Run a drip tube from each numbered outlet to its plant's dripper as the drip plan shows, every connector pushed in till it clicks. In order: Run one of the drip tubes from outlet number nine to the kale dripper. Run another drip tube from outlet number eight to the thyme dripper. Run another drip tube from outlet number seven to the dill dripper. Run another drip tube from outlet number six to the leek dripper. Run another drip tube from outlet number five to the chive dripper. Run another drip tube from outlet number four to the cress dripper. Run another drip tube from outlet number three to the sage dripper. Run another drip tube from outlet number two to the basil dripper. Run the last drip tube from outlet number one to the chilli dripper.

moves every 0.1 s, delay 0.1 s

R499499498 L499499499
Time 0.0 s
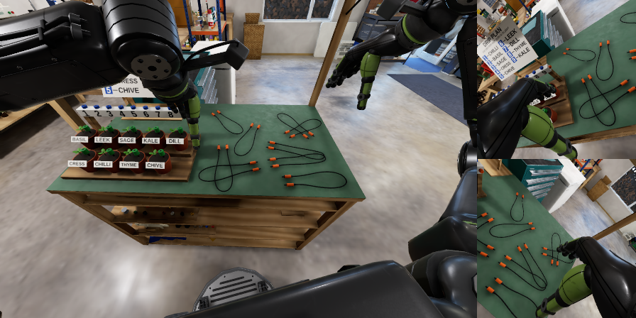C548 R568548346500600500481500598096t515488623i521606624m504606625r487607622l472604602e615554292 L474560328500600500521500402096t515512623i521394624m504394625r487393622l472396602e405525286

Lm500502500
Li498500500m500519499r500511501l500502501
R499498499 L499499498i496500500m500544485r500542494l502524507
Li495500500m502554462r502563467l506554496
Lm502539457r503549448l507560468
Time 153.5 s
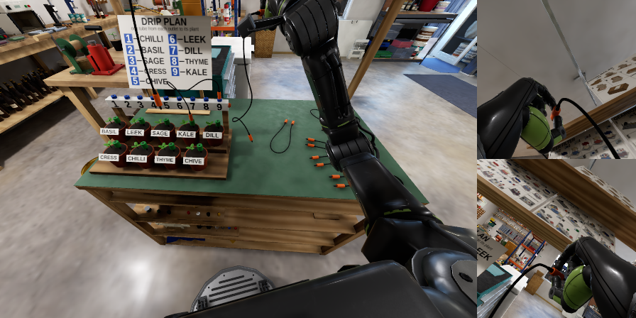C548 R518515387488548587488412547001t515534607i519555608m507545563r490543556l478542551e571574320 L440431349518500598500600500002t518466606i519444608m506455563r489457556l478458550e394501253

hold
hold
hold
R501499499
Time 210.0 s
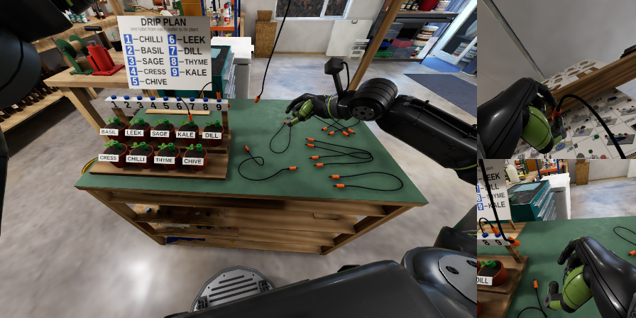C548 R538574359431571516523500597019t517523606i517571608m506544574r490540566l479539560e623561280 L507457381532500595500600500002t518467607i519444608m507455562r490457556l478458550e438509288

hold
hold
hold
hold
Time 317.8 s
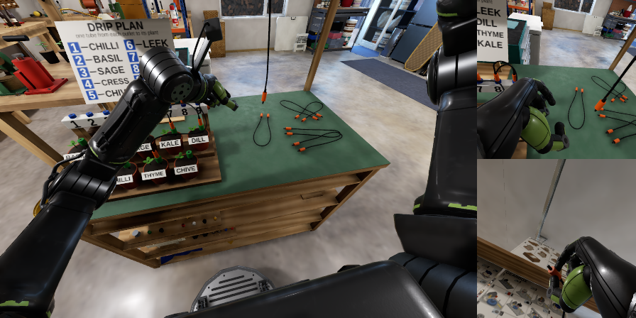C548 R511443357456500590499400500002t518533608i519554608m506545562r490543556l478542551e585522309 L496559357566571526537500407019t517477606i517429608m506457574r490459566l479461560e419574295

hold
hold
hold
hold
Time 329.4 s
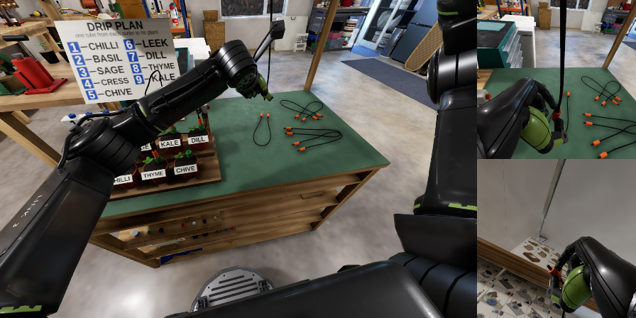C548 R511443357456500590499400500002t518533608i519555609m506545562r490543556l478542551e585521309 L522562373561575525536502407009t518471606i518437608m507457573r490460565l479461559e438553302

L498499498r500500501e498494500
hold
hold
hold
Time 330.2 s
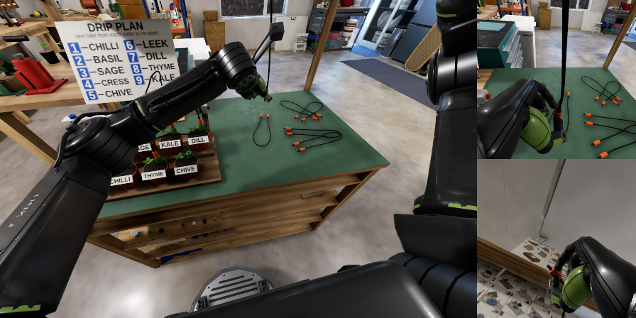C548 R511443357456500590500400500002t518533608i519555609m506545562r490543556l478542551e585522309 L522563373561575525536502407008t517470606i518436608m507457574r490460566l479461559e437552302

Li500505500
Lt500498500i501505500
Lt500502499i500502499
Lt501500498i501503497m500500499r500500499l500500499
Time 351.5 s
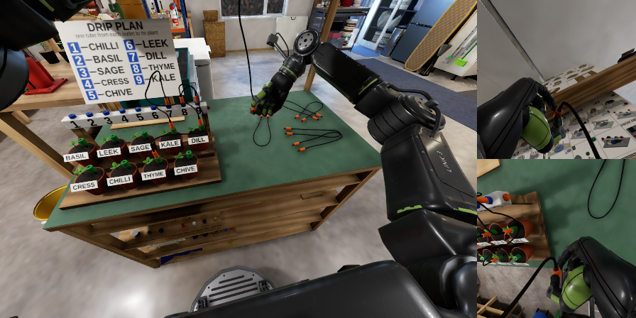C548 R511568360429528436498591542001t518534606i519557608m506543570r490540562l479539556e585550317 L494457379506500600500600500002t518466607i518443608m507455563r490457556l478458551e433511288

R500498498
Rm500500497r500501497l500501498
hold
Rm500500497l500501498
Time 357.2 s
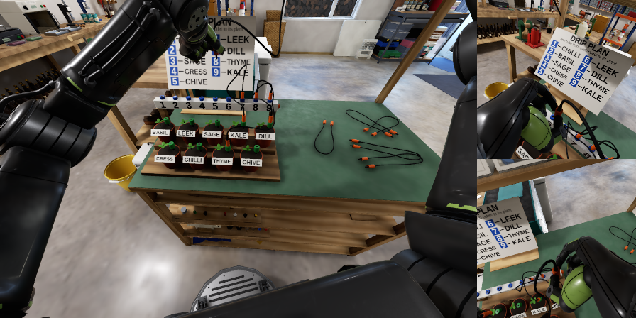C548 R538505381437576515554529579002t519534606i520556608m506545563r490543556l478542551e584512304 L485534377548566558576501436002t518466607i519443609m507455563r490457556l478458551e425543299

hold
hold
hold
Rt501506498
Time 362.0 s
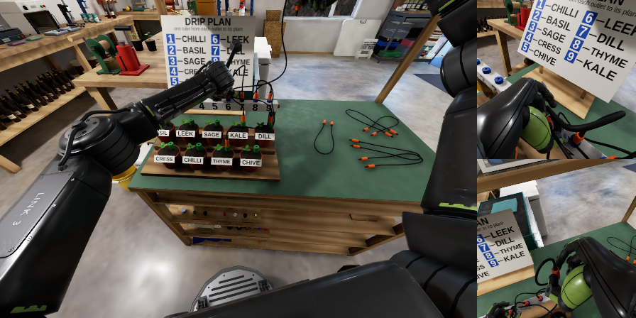C548 R540514392443577530561516577002t521533607i520556608m506545563r490543556l478542551e587518306 L492575402546571554576500435011t518472607i518435608m507457573r490459564l479460559e438551302

hold
Lr500501501
hold
hold
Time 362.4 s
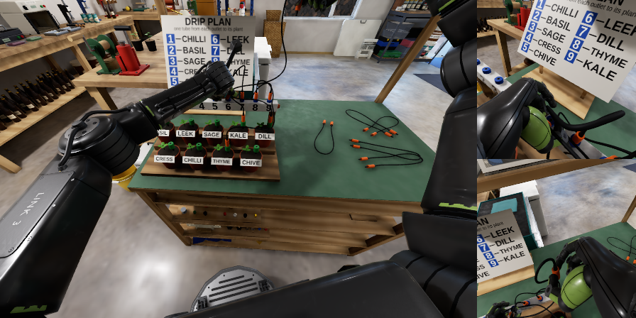C548 R540514392443577530561516577002t521533607i520556608m506545563r490543556l478542551e587518306 L492575402546571554576500435011t518472607i518435608m507457574r490460566l479461559e438551302

hold
Rt499507497
hold
hold
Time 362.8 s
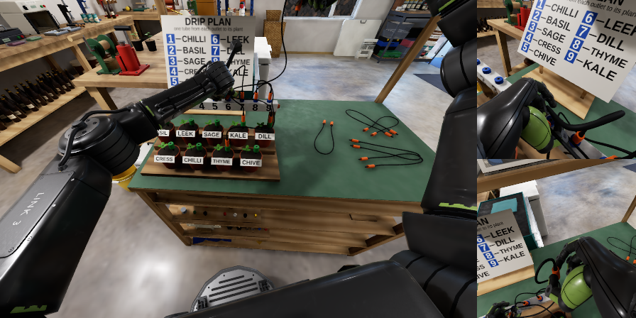C548 R540514392443577530561516577002t520533607i520556608m506545563r490543556l478542551e587518306 L492575402546571554576500435011t518472607i518435608m507457574r490460566l479461559e438551302

hold
hold
hold
R495489494507499496500 Lt499502500i499498500
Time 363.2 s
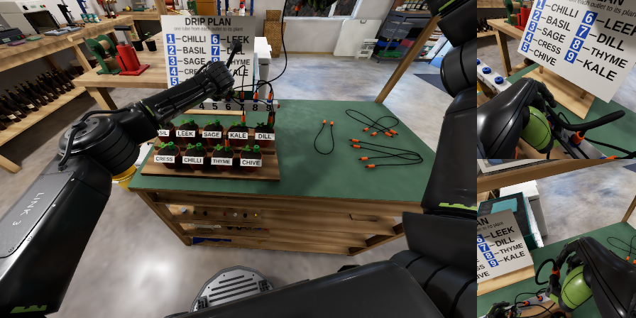C548 R540514392443577530561516577002t520533607i520556608m506545563r490543556l478542551e587518306 L492575402546571554576500435011t518472607i518435608m507457574r490460566l479461559e438551302

R491480490513499492500
R489477488515499490500 L497498495
R489477488516499490500 L494497492e492495499
R489477489516498490500 L493498492
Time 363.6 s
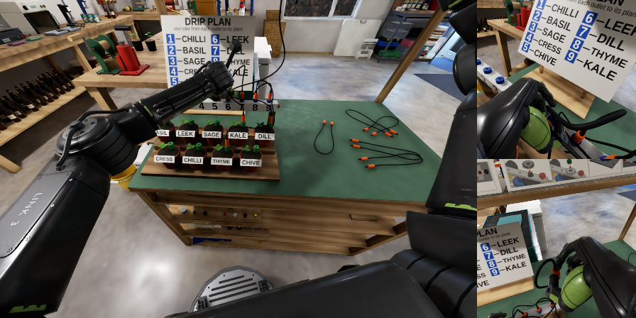C548 R537506389452576543561494579002t520533607i520556608m506545563r490543556l478542551e588516304 L491575401546571554576500435014t517473607i517433608m507457574r490460566l479461559e437551302

R490478489515498490500 L494498493
R490478489516499490500e503493494 L494498492
R490478489516499490500e503493494 L493497491
R489478488515498491500e502495495 L492496490
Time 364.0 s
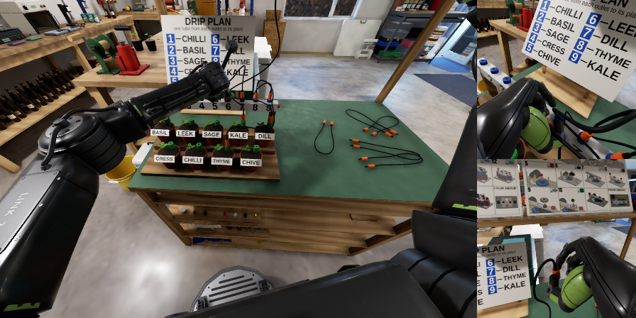C548 R533496385462571560556466576002t520533607i520556608m506545563r490543556l478542551e590514302 L489574398546571554576500435014t517473607i517433608m507457574r490460566l479461559e433550301

R489478489515498491500 L490495489
R490478489516498490500 L490494488
R490479489516499490500 L489493487
R490479489515499491500 L489491486
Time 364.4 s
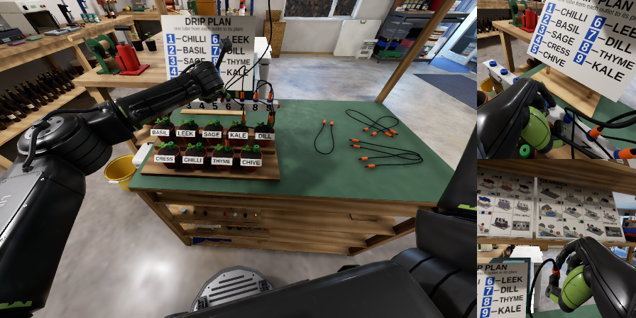C548 R529487382471560574547441566002t520533607i520556608m506545563r490543556l478542551e591512300 L485572394546571554576500435014t517473607i517433608m507457574r490460566l479461559e427549300

R490479489515498491500 L489491485
R490479489516498490500 L492494490
R491480490515499491500
R494487494509499494500
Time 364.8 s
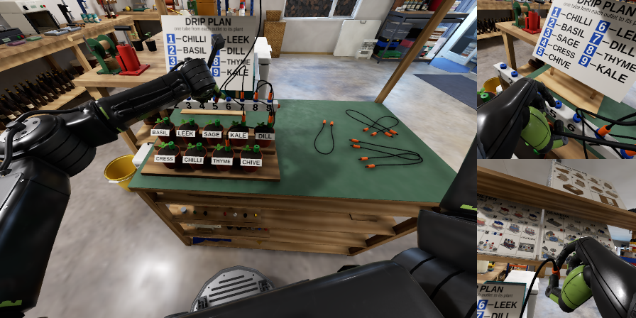C548 R526477378477545586535421551002t520533607i520556608m506545563r490543556l478542551e591511299 L482570389546570554576500435014t517473607i517433608m507457574r490460566l479461559e420549298

hold
hold
hold
L499498498
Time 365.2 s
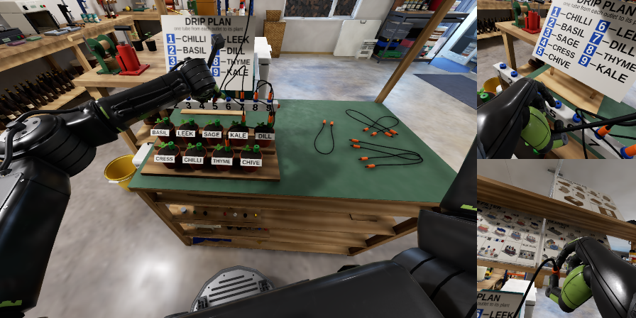C548 R525475378478542588532418547002t520533607i520556608m506545563r490543556l478542551e591511298 L482570389546571554576500435014t517473607i517433608m507457574r490460566l479461559e420549298

hold
hold
hold
hold
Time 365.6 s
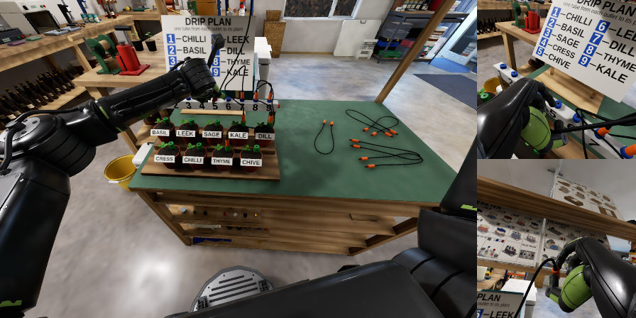C548 R525475378478542588532418547002t520533607i520556608m506545563r490543556l478542551e591511299 L482570389546571554576500435014t517473607i517433608m507457574r490460566l479461559e420549298

hold
hold
hold
hold
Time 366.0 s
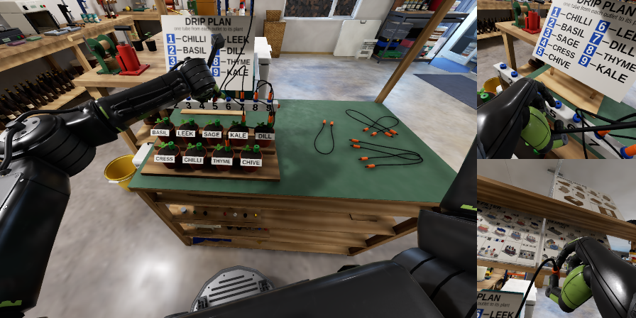C548 R525475378478542588532418547002t520533607i520556608m506545563r490543556l478542551e591511299 L482570389546571554576500435014t517473607i517433608m507457574r490460566l479461559e420549298

R495487497504500498500e496494498 Lt500504500i500496500
R491476495508499496500e493490497
R489472494509499494500
R489472494509499494500
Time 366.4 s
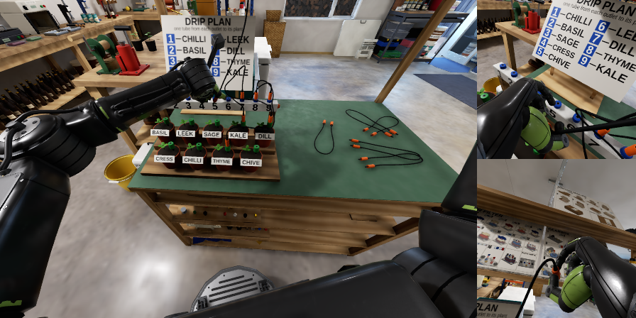C548 R523469377478536591528414541002t520533607i520556608m506545563r490543556l478542551e590508298 L482570389546571554576500435019t517477607i517429608m507457574r490460566l479461559e420549298

R490472494509499495500
R491472495509499495500 L499498496
R492472495509499495500 L496493480500501500500
R493472494509499495500e492492497 L493486463500502500500e475492490
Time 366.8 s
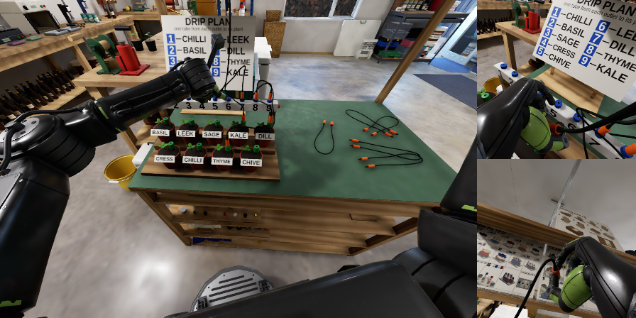C548 R519457376480526594520407530002t520533607i520556608m506545563r490543556l478542551e586505298 L481570388546571554576500435020t517477607i517429608m507457574r490460566l479461559e420549298

R494472493509499495500 L495481455500506500500e470490486
R496471493509500495500 L500479455500511500500e473491486
R500472495509500495500 L505477458499514500500
R503472496509499495500 L507477460499516500500
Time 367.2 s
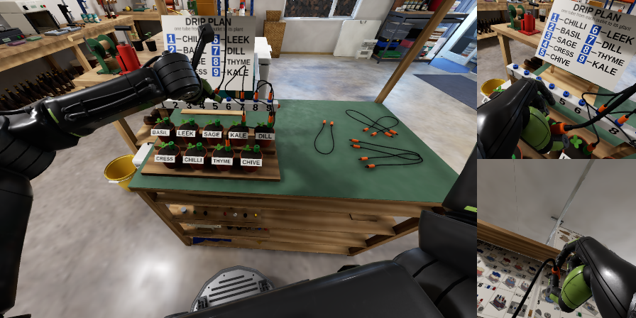C548 R518444374481515597512402518002t520533607i520556608m506545563r490543556l478542551e583502296 L481562370552570548568500427020t517477607i517429608m507457574r490460566l479461559e408545293

R506472495509499495500 L508476461500517500500
R508472494509499495500 L509476462500517500500
R509472493508499495500 L509477462500517500500e485489487
R508474494507499495500 L509478464500516500500e487489488
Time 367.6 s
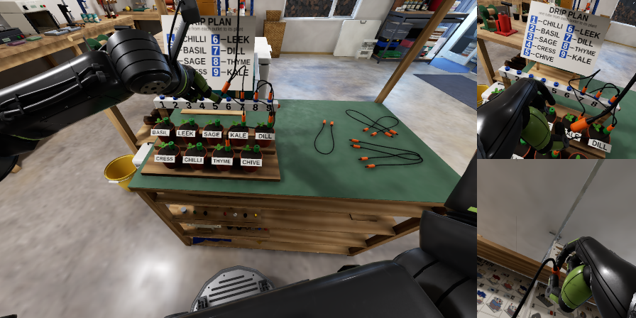C548 R520432373481504598504400505002t520533607i520556608m506545563r490543556l478542551e582501295 L485552353562571534548500412020t517477607i517429608m507457574r490460566l479461559e400542287

R504484496505499497500 L505485477500510500500e494495494
L502494492499504500500
hold
hold
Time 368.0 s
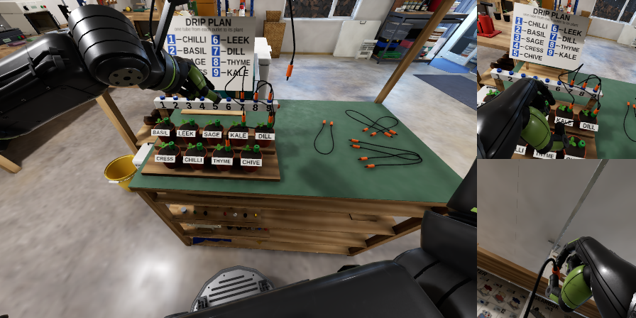C548 R522426372480500598500400500002t520533607i520556608m506545563r490543556l478542551e582500295 L487547345565571526537500407020t517477607i517429608m507457574r490460566l479461559e397539284

hold
R500498496
R501498495
R501498496 L500498498
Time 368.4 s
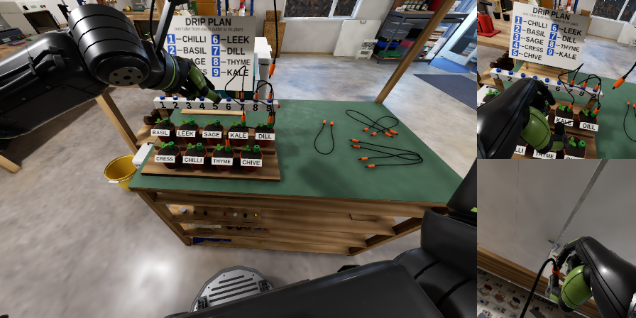C548 R522426372480500598500400500002t520533607i520556608m506545563r490543556l478542551e582500294 L487547345566571526537499407020t517477607i517429608m507457574r490460566l479461559e397539284

hold
R500498498
hold
L500499498
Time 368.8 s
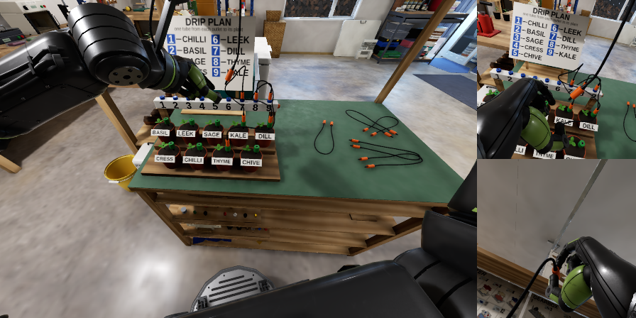C548 R523426371480500598500400500002t520533607i520556608m506545563r490543556l478542551e583500294 L487547345566571526537499407020t517477607i517429608m507457574r490460566l479461559e397539284

hold
Rt499507496i500492496
hold
hold
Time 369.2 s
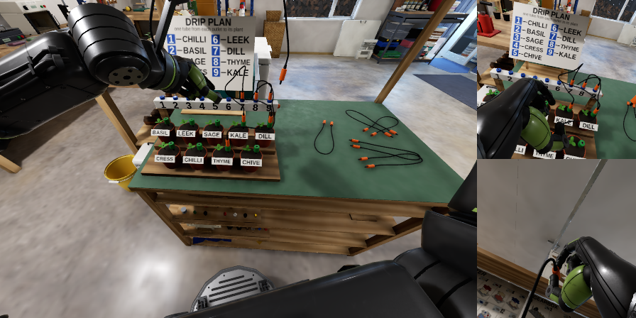C548 R523426371480500598500400500002t520533607i520556608m506545563r490543556l478542551e583500294 L487547345566571526537499407020t517477607i517429608m507457574r490460566l479461559e397539284

hold
hold
hold
hold
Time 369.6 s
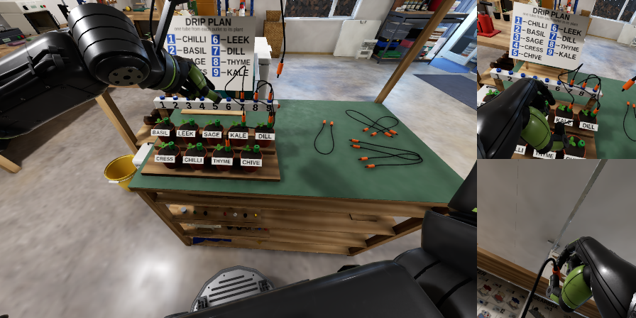C548 R523426371480500598500400500002t519533607i519556608m506545563r490543556l478542551e583500294 L487547345566571526537499407020t517477607i517429608m507457574r490460566l479461559e397539284

hold
hold
hold
hold
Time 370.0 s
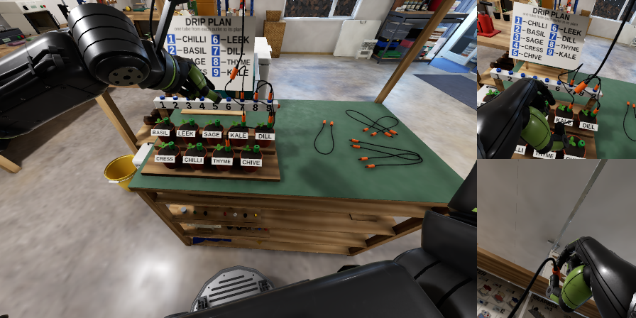C548 R523426371480500598500400500002t519533607i519556608m506545563r490543556l478542551e583500294 L487547345566571526537499407020t517477607i517429608m507457574r490460566l479461559e397539284

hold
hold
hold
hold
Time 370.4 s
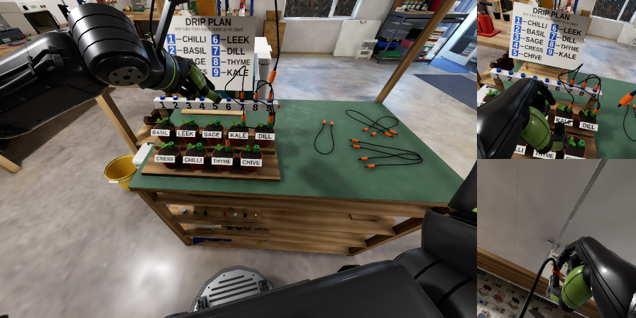C548 R523426371480500598500400500002t519533607i519556608m506545563r490543556l478542551e583500294 L487547345566571526537499407020t517477607i517429608m507457574r490460566l479461559e397539284

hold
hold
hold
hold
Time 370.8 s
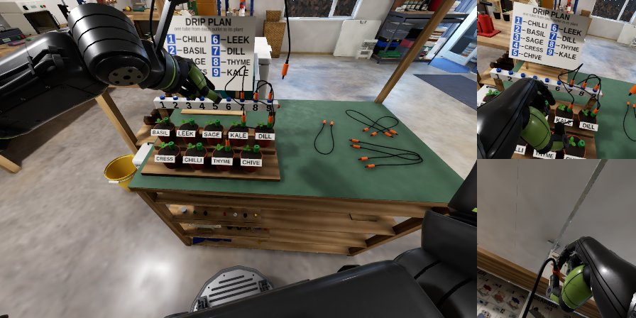C548 R523426371480500598500400500002t519533607i519556608m506545563r490543556l478542551e583500294 L487547345566571526537499407020t517477607i517429608m507457574r490460566l479461559e397539284

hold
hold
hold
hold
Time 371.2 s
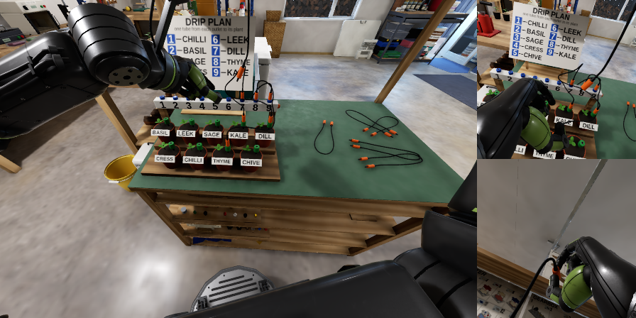C548 R523426371480500598500400500002t519533607i519556608m506545563r490543556l478542551e583500294 L487547345566571526537499407020t517477607i517429608m507457574r490460566l479461559e397539284

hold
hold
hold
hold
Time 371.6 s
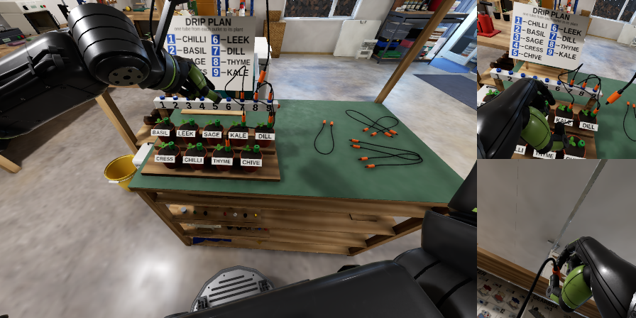C548 R523426371480500598500400500002t519533607i519556608m506545563r490543556l478542551e583500294 L487547345566571526537499407020t517477607i517429608m507457574r490460566l479461559e397539284

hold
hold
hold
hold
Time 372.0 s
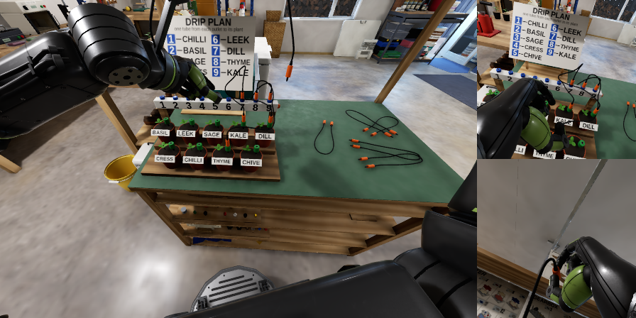C548 R523426371480500598500400500002t519533607i519556608m506545563r490543556l478542551e583500294 L487547345566571526537499407020t517477607i517429608m507457574r490460566l479461559e397539284

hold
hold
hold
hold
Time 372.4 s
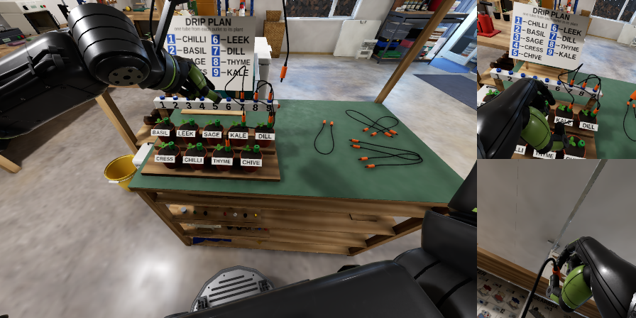C548 R523426371480500598500400500002t519533607i519556608m506545563r490543556l478542551e583500294 L487547345566571526537499407020t517477607i517429608m507457574r490460566l479461559e397539284

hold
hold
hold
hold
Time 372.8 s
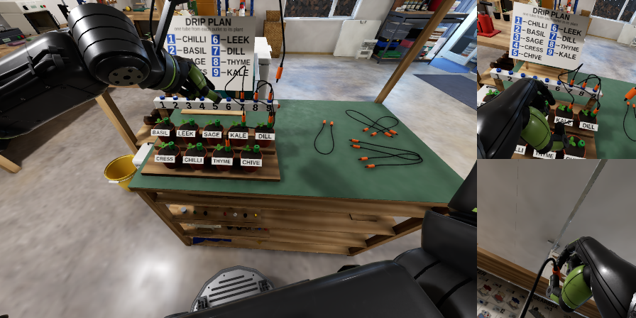C548 R523426371480500598500400500002t519533607i519556608m506545563r490543556l478542551e583500294 L487547345566571526537499407020t517477607i517429608m507457574r490460566l479461559e397539284

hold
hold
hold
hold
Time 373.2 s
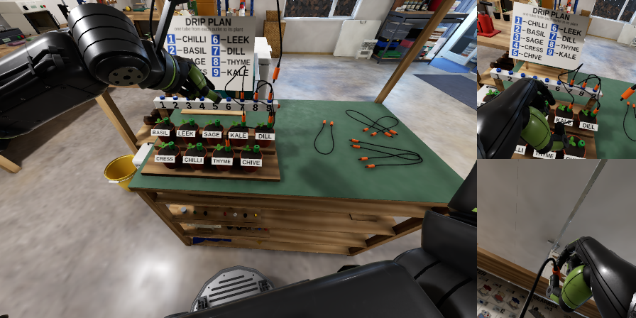C548 R523426371480500598500400500002t519533607i519556608m506545563r490543556l478542551e583500294 L487547345566571526537499407020t517477607i517429608m507457574r490460566l479461559e397539284

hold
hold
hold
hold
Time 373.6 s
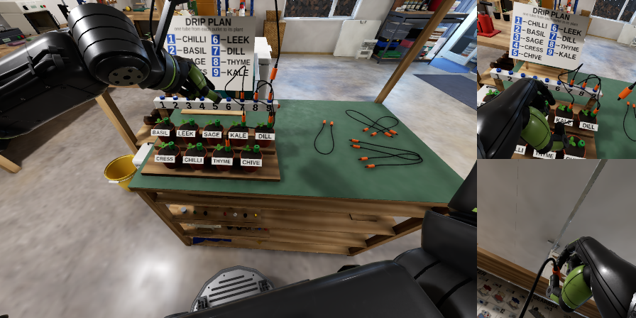C548 R523426371480500598500400500002t519533607i519556608m506545563r490543556l478542551e583500294 L487547345566571526537499407020t517477607i517429608m507457574r490460566l479461559e397539284

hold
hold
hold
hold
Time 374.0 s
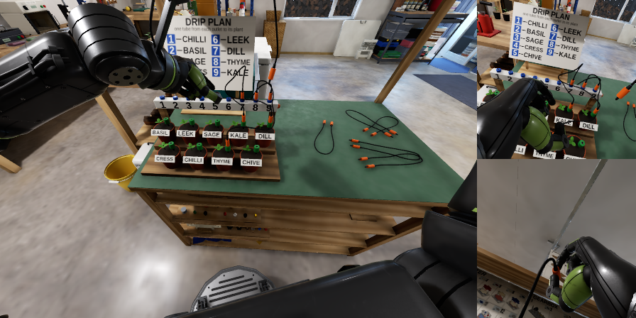C548 R523426371480500598500400500002t519533607i519556608m506545563r490543556l478542551e583500294 L487547345566571526537499407020t517477607i517429608m507457574r490460566l479461559e397539284

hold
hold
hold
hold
